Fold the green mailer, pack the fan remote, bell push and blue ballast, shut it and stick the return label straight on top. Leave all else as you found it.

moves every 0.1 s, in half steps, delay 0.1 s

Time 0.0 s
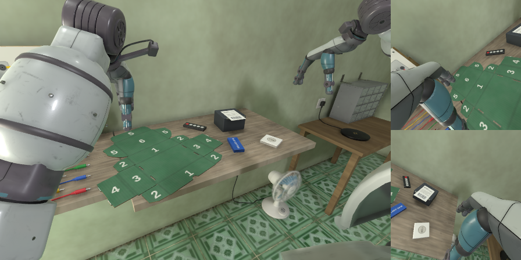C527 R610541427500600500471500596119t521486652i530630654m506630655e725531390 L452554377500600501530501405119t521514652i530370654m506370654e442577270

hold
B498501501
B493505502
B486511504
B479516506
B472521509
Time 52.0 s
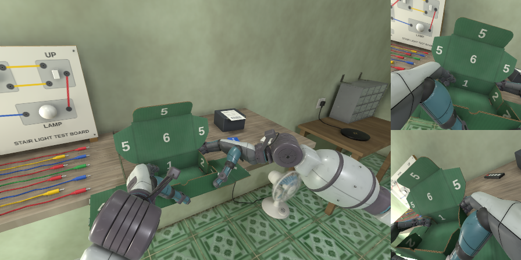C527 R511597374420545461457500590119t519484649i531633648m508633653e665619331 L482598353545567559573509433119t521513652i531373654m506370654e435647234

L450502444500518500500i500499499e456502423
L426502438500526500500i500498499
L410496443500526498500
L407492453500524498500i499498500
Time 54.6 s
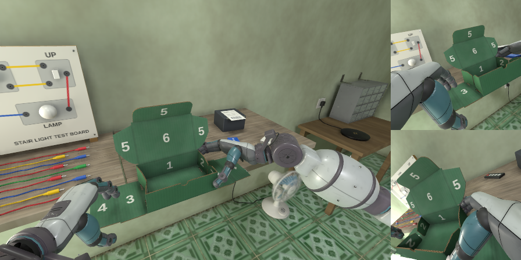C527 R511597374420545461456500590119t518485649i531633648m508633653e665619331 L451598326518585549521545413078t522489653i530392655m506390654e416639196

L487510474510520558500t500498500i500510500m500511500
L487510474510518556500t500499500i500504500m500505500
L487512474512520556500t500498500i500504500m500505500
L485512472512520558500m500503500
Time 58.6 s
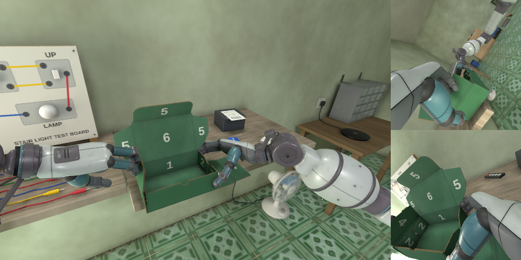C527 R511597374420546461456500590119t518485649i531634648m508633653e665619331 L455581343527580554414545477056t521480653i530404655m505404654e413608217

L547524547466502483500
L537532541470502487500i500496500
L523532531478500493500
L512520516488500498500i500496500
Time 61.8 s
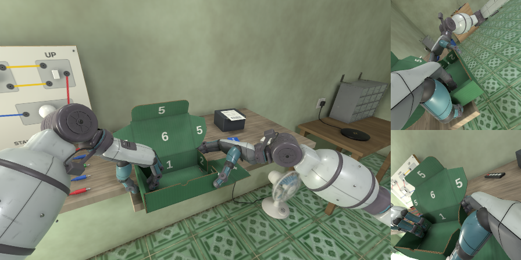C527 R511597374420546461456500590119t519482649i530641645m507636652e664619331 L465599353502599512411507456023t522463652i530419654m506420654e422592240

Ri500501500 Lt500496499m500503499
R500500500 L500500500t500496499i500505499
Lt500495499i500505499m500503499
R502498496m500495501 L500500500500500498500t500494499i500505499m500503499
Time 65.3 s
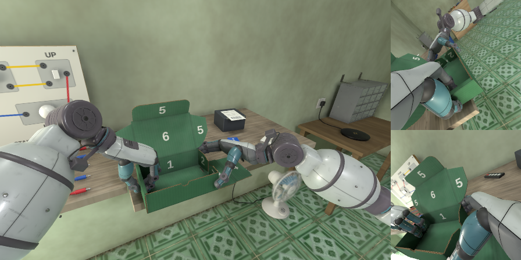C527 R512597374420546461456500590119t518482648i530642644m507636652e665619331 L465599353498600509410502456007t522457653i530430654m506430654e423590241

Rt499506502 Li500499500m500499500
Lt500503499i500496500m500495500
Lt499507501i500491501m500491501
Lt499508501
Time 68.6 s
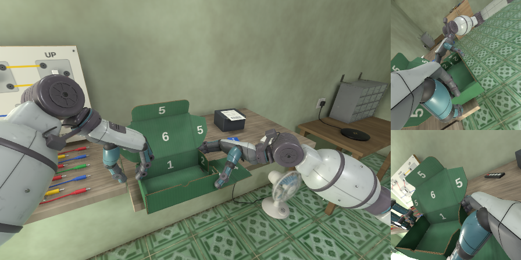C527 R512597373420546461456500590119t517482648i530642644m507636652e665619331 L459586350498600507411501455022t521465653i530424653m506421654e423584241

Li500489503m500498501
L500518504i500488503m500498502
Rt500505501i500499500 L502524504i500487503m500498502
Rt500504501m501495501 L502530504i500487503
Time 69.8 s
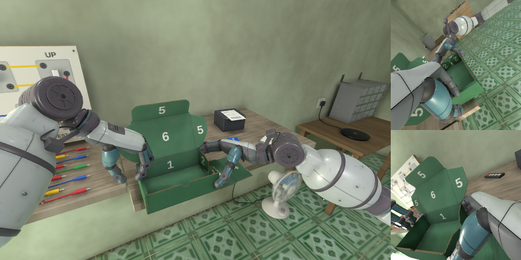C527 R512597373420546461456500590119t517482648i529642644m507637652e665619331 L459587350499600509411503455022t521465653i529424653m506421653e423585241

L502542506i501476504m500494503
Li502476504
Li502475504
L504546508i502474504m499495503
L504550506
Rt501506502i500500501 L504554506i502473504m499494504
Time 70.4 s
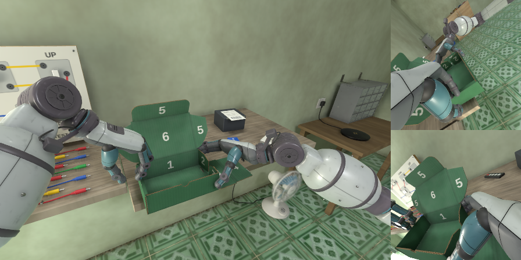C527 R512597373420546461456500590119t517482648i529642644m507637652e665619331 L459587350499600509411503455023t521465653i530423653m506420654e423586241

L504554508i502472504
Li503471504
Rt501505502i500499500 L504556508i503470504
Rt501504501i500500499m501494501 Li503469504m499494504
Rt501503501
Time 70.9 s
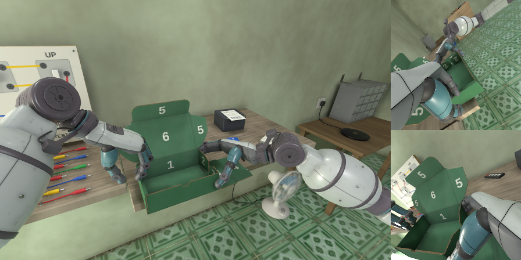C527 R512596373420546461456500590119t517482648i529643644m507637652e665619331 L459587349499600510411504455023t521465653i529423653m506420654e423586240

Lm499494504
Rt501505502i500499501 Li504469504
Rt501507502m502493501
Li504468504
Rt501509503i500497501m502492502
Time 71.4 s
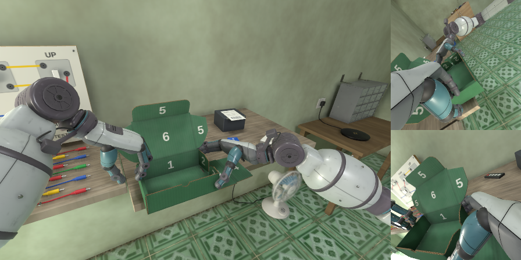C527 R512596373420546461456500590119t516482648i529643644m506637652e665619331 L459586349500600510411504455024t521465653i530422654m506419655e423586240

R498504504t501515504i500493503m502490502 Li504468503
Rt502520504i499491503m502488502 L508558510
Rt502519504 Li504467502
R498504504t502517504i500495502m502487502 Lm500494502
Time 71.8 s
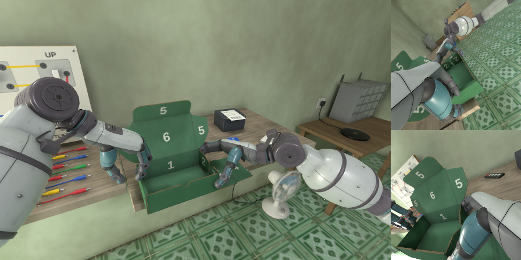C527 R512596373420546461456500590119t516485649i528639645m506637652e665619331 L458586349500600509411504455024t521465653i530422654m506419655e423586240

Rt502517504i500495502m502486502
Rt503517504 Li504466503
hold
Rt502515503i500497501
Li503467503
Rt502513503i500498501m502487502
hold
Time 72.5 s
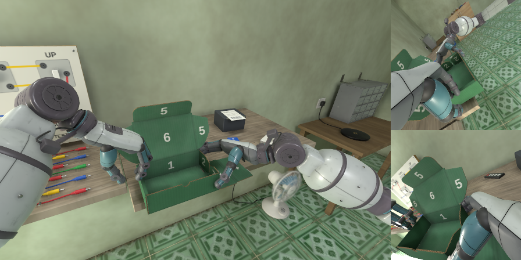C527 R512596373420546461456500590119t516485649i528640646m506637652e665619331 L458587349500600509411504455024t521465653i530421654m506419655e423586240

Rt503512503i500499501m502488502 Lm500495502
hold
Rt503511503
Rt502510503i500499500 Li503466503
R496506504 L506548510
Rt502510503m502489502 L506538510i502466503
L504520512
L504504514m499497501
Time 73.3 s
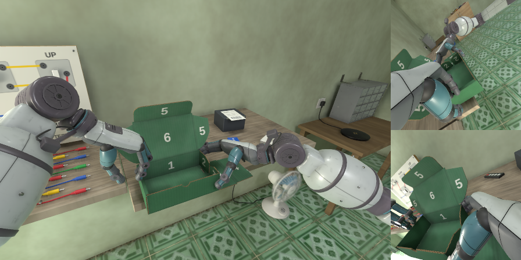C527 R512597373420546461456500590119t516485649i528640645m506636652e666619330 L458586349500600508411503455027t521465653i530419655m506417656e423586241

R496502500t503512503m502488502 L506490514i501471501m499501499
L508484512i500476500m500504498
Rt503513503i501497501 L510492508i500481500m501504498
Rt501512503i502495502m501487502 L506508504i499502499
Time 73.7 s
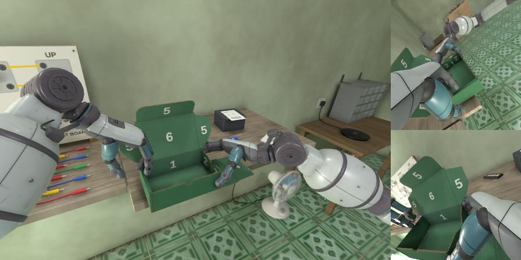C527 R513596373420545461457500590119t518486650i528640645m508636652e666619330 L459584352498600506410501456039t521465653i531393657m505417655e425583244

Rt499512503 L502518502i499523499
Rt499513503i501496502 L500522502i499525498m500501500
Rt499514503 L500522500i499518498e494506492
Rt499513503i500498501m499487502 L498522500i499511498
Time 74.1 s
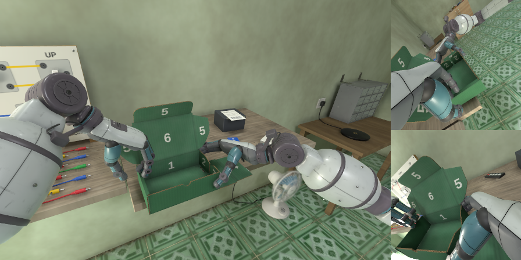C527 R512596373420545461456500590119t518486650i529637646m509636652e665619331 L459586352497600507411501455028t521465653i530411656m506421653e425584244

L496524500i499510498m500497502
Rt498510502i500499500m499488502 Li500511498
Li500511497m500494503
Rt498509502i500500501 L492522500i500512497m499493504
Rm500489502 Li500513497m499492504
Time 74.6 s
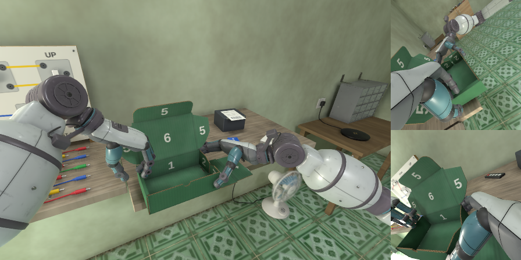C527 R512596373420545461456500590119t518485650i529638646m508636652e665619331 L460587352498600508411502455025t521464653i530415655m506424652e424585243

Rt498508502 Li500513497m499491505
Rt498507502i500499500 L492520500t500503500i500511497m500487505
Rt498506501m500491502 L492512500t500507500i500507498m500481505
Rt498506501i500501499m499491502 L492504500t500510500i500503498m500477505
Rt498506501 L500492504t500511500i500499498m500474504
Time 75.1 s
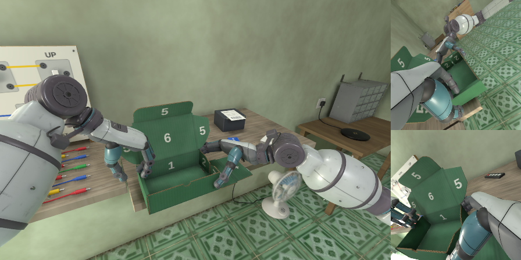C527 R512597373420545461456500590119t518485649i529639646m509636653e665619331 L459586352498600508411501455032t521469653i530413655m506420653e424584243

Rt499507502i501500500m499490502 L508484508t500511500i500494499m500471502
Rt500508502m500490502 L522486513t500511500i500487500m500476500
R502500500500498500500i500499501 L528488515i500487501m500497498
L534494517i500491501m500508499
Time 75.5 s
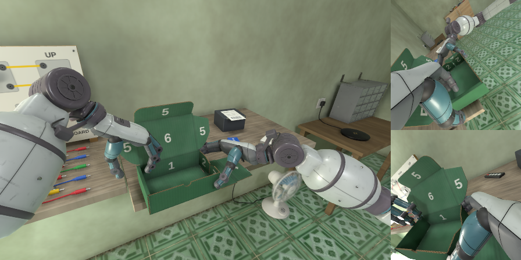C527 R512597373420545461456500590119t517484649i529639646m508635653e665619331 L462584353497600506411500455065t521482653i530405654m506388655e426582245

R500502500 L533496519
L533498519e514490516
L533498519m500502500
Rt500507502 L528500517
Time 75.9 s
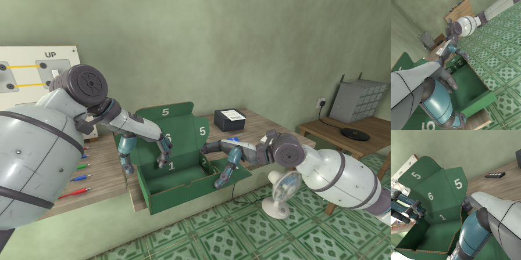C527 R512597373420545460456500590119t517484649i529639646m508635653e665619330 L469583357497600506411500455066t521485653i530399654m506398655e429581249

Ri501500500m500491502 L522506513
Rt500506502 L512510508
Ri500501499m499492501 L506514502
Rt500506502 L502516500
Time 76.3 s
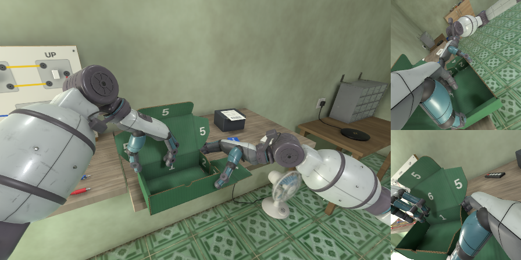C527 R512597373420545460456500590119t517484649i529639646m508635653e665619331 L473584360497600506411500455066t521485653i530399654m506398655e431581252

Rt500506502 L500518500
L498520500
Rt500508502 L500522500
L500524500
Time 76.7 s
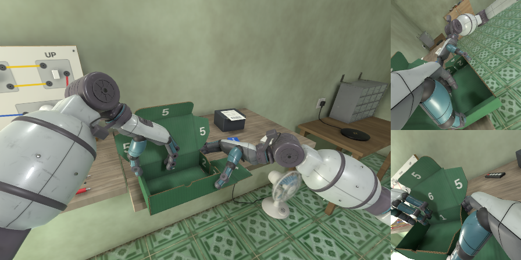C527 R512597373420545460455500590119t517483649i528640645m508635653e665619330 L473587359497600506411500455066t521485653i530399654m506398655e431583251

Ri500499501 L500528504
Rt500508502i500498501m500491501 L498528504t503500501
Rt500509502 L498528504
Rm500490502 Lt504499501
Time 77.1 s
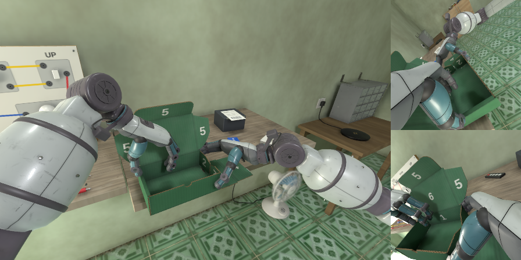C527 R512597373420545461456500590119t517484649i528639646m508635653e665619330 L473588359495600506411498455068t519487653i530399654m506398655e431583251

Lt504496501
Lt502494501
Lt501493501
Lt501492500
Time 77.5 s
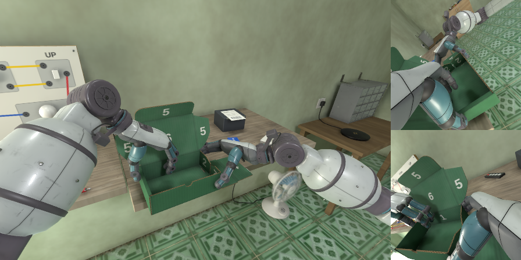C527 R512597373420545461456500590119t517485649i528639646m508635653e666619330 L472591359496600506411500455071t522490654i530399654m506398655e430585251

L500492500t501491500
L496478498
L488458492t500491499e500474498
L478448485e496468490
